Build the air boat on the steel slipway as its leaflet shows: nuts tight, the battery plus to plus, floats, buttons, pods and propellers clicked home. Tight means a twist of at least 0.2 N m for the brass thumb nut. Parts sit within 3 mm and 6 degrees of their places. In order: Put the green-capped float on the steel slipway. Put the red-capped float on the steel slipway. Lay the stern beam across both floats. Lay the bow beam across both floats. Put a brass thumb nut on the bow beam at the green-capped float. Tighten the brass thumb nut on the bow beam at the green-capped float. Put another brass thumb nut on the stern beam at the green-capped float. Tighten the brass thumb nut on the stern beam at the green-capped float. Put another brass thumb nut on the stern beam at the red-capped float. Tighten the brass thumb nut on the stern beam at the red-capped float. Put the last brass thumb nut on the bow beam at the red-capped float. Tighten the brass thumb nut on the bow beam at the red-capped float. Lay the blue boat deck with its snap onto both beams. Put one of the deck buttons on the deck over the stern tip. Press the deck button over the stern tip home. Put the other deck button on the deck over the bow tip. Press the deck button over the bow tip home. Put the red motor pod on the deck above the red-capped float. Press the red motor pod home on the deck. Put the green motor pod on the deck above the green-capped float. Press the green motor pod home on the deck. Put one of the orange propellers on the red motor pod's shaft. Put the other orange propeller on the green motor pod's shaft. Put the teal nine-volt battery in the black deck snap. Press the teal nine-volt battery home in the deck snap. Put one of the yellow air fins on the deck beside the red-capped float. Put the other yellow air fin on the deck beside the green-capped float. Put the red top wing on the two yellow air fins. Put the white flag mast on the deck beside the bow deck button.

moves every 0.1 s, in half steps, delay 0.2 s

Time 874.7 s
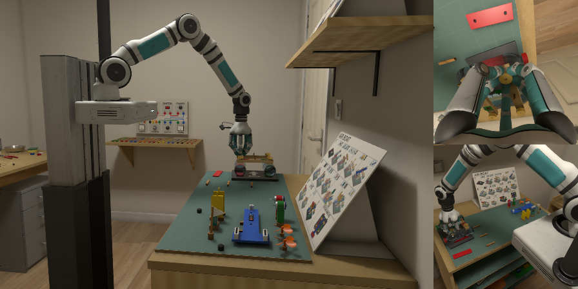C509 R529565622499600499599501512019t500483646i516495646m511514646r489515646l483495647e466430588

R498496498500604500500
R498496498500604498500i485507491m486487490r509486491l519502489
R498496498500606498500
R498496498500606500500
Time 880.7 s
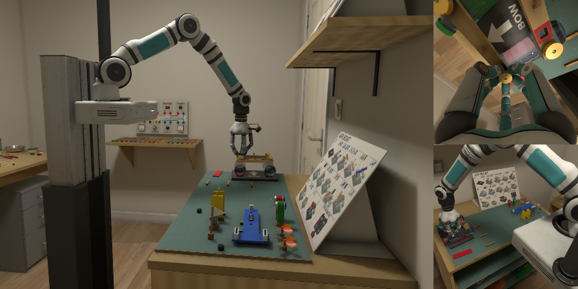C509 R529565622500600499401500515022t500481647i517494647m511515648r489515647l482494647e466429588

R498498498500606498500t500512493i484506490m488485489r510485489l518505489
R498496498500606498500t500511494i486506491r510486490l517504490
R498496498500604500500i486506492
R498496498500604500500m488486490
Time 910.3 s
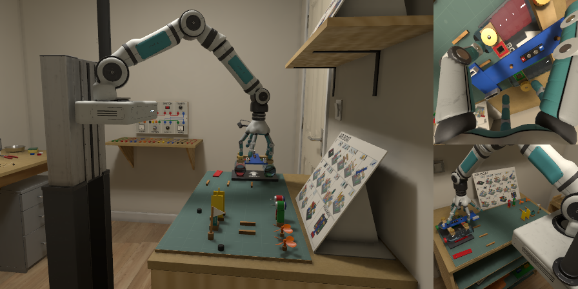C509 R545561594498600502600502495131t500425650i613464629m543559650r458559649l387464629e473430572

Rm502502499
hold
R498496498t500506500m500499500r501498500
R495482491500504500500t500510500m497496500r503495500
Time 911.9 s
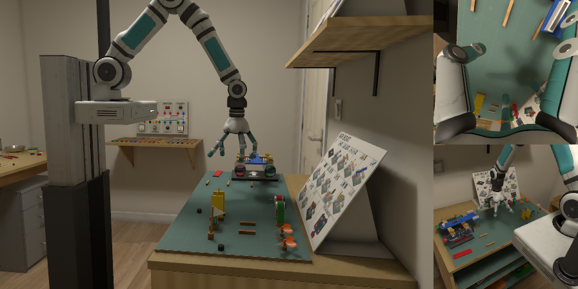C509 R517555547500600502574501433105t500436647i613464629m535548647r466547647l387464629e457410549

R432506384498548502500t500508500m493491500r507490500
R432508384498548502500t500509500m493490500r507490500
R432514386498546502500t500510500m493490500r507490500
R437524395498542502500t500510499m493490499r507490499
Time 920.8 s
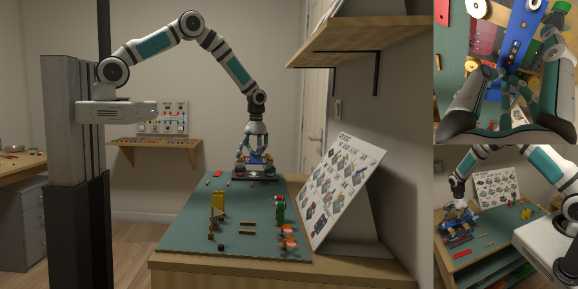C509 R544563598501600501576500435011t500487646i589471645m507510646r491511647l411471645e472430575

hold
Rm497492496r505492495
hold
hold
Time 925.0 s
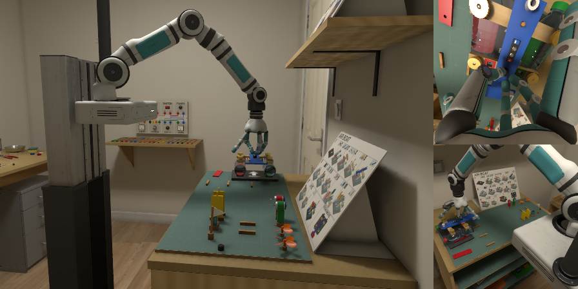C509 R544560598500600500576500435011t500487647i612464630m508511647r491512647l388463630e471429575

R496506498t500501500i500500499m499499499r501498499
R498514498r501499500
R498518498
R498522498
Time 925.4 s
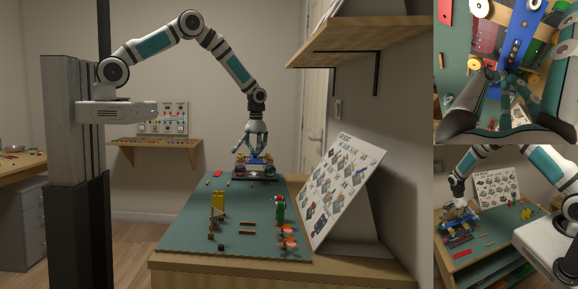C509 R544561598500600500576500435003t500491646i612464630m507507646r493508646l388463630e471429575

R496530498t500498501i500500501m499502501r502500500
R496536498
R496536498i500500501m500503502
Rt500498502r503501500
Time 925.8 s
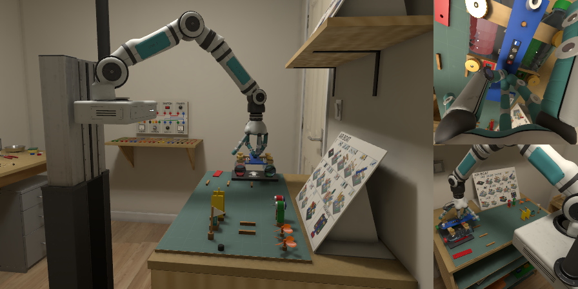C509 R544562598501600500576500435003t500491646i613463629m506507645r492508647l388463630e472431575

hold
Rt500497503r504501500
R496532498m500504503
R496518498
R496502498
R496488498t500496502m500504502r505500499
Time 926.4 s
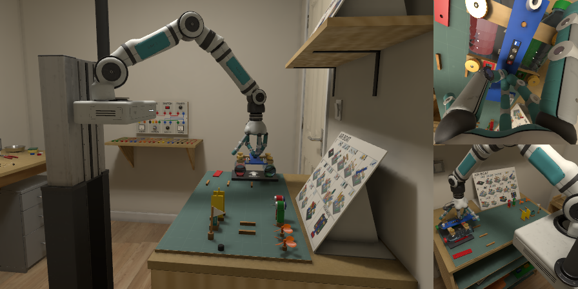C509 R544562598501600500576499435003t500491646i612464630m506507646r493508647l388463630e473431576

R496478498
R496480498m499500500r502498499
Rt500501499m498498498r500498499
R496496498t500502498
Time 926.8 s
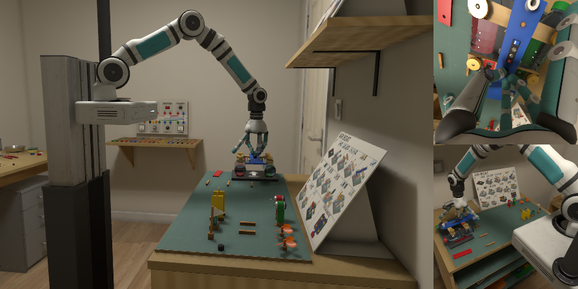C509 R544560598500600500576500435008t500488648i612464630m508510648r494510648l388463630e471429575

hold
R498498498t500500499m499501499r500501499
Rt500496500m502504499r498504499
Rt500492501m504506500r496507500
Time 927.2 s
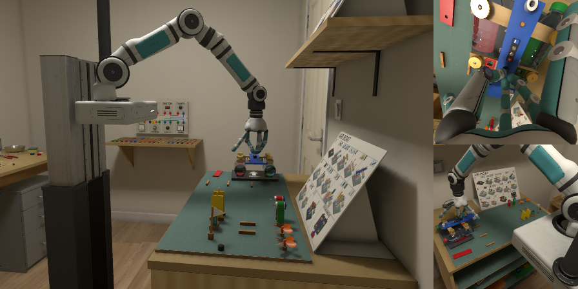C509 R544559598500600500576500435005t500490646i612464630m507508647r493508647l388463630e471428575

Rt500492500m504506500r496507500
Rt500495500
hold
hold
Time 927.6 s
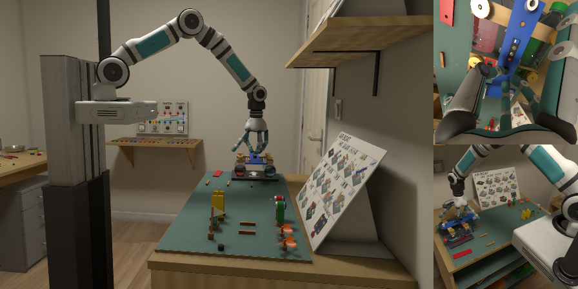C509 R544559598500600500576500435019t500482647i612464630m511514646r490514646l388463630e471428575

Rm500501500
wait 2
R495488487500502500500t500498500m501502500r499502500
R491480469500506500500
R483484436500514500500
R476492407500522500500
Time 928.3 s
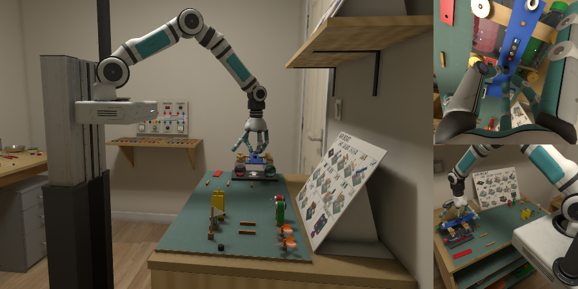C509 R544558597500600500576500435023t500480647i612464630m511516646r489516646l388463630e470428575

R472496386500528498500
R469498376500530500500
R467498374500530500500
R469498374498530500500
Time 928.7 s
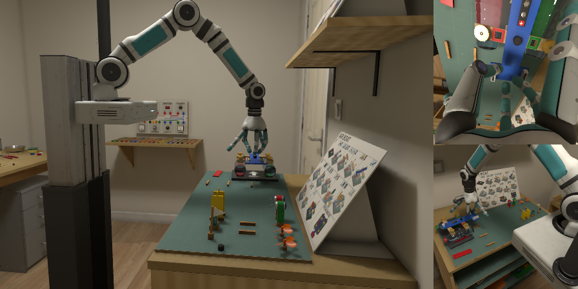C509 R539556579501600500565500424027t500479647i612464630m512517647r488518646l388463630e468421566

R467498374498530500500
R467500376500530500500
R467498374500530500500
R469498374498530500500
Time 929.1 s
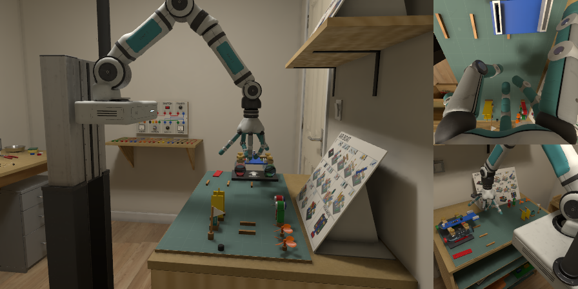C509 R532556552501600500546500411027t500479647i612464630m512517647r488518646l388463630e465417552

R469500374498530502500
R469500374500530502500
R469500374500532500500
R467500376498532500500
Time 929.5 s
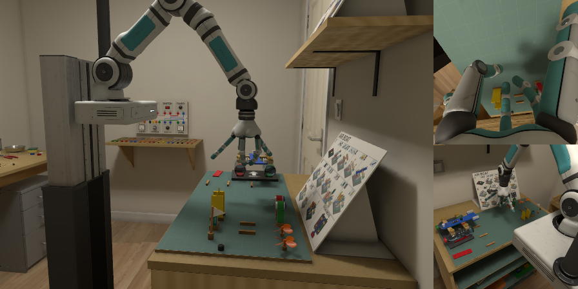C509 R526556524500600500524500403027t500479647i612464630m512517647r488518646l388463630e462415539

R467500376498530500500
R469502376498530500500
R469502374498530500500
R469502376498530500500
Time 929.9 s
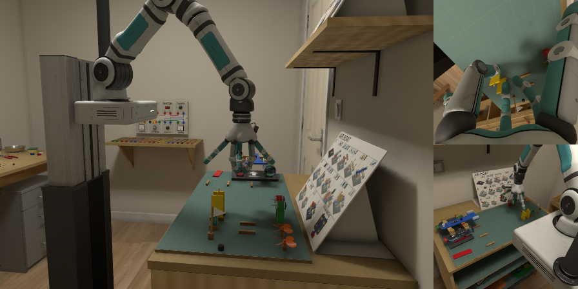C509 R519557497500600500501500400027t500479647i612464630m512517647r488518646l388463630e458417526

R469504376500530500500
R469506376500530500500
R469508376498530500500
R469510380498530502500
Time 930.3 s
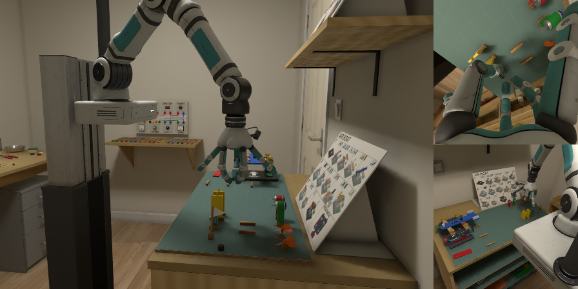C509 R512558470500600500478501403027t500479647i612464630m512517647r488518646l388463630e455421512

R470516386498528502500
R475524399498524500500
R481530430498518500500
R488530461498512500500
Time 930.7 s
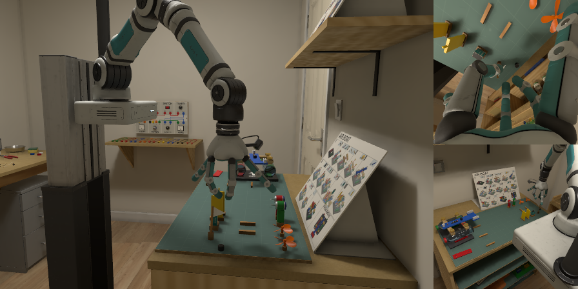C509 R505560443500600500456500410027t500479647i612464630m512517647r488518646l388463630e452431499

R496516485
hold
R498498504
R498498504
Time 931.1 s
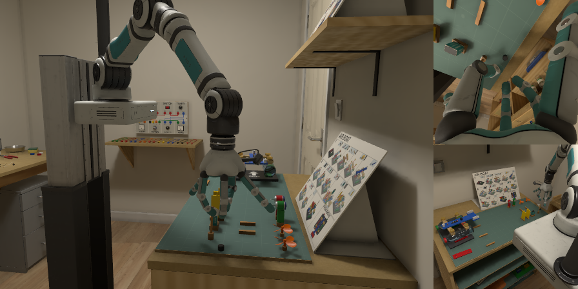C509 R503567432500600500448500415027t500479647i612464630m512517647r488518646l388463630e452439492

hold
hold
R500498504
R499498506
hold
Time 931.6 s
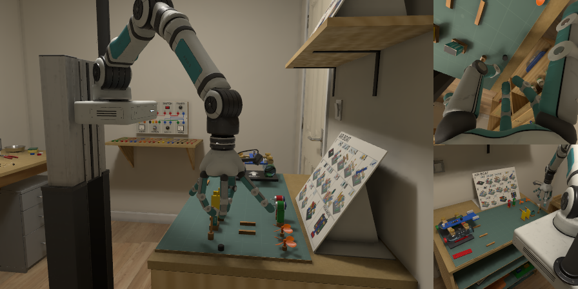C509 R503567432500600500448499415027t500479647i612464630m512517647r488518646l388463630e452439492

hold
hold
R498526502
R498554502500502498500
R498564500
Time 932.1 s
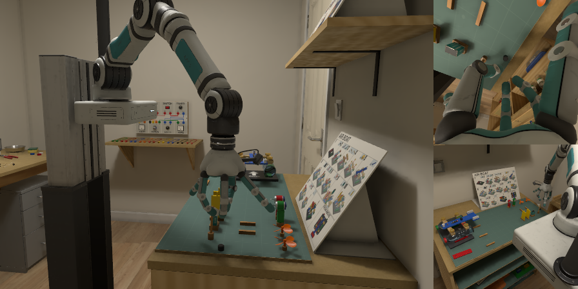C509 R503567433500600500448499415027t500479647i612464630m512517647r488518646l388463630e452438493

R498560500
R498554502
R498548504
R498536502
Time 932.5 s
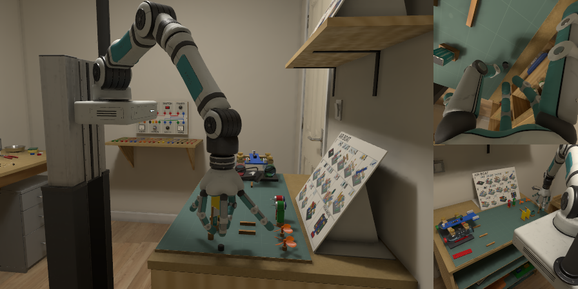C509 R503580432500600500447500415027t500479647i612464630m512517647r488518646l388463630e454447490

R498526502
R500512502
hold
hold
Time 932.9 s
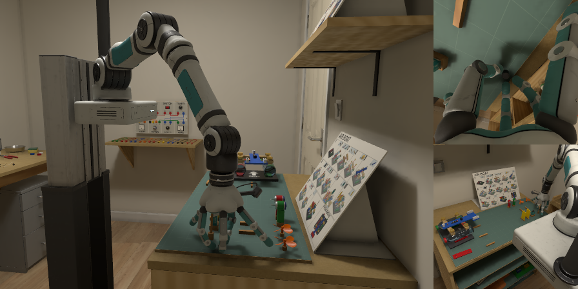C509 R503588432500600500447500415027t500479647i612464630m512517647r488518646l388463630e456454488

hold
Rt500504500m498497500r501497500
Rt500505500m497496500r502496500
Rt500505500m497496500
Rt500505500m497496500r503496500
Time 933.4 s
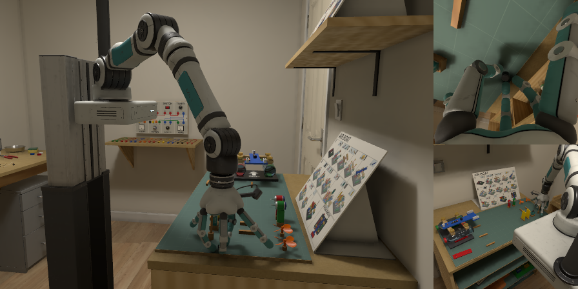C509 R503589433500600500447500415026t500480647i612464630m512517647r488517646l388463630e456454488

Rt500505500m497496500r503496500
Rt500505500m497495500r503496500
Rt500501500m499499500r501500500
R498498502t500505497m497496497r502497498
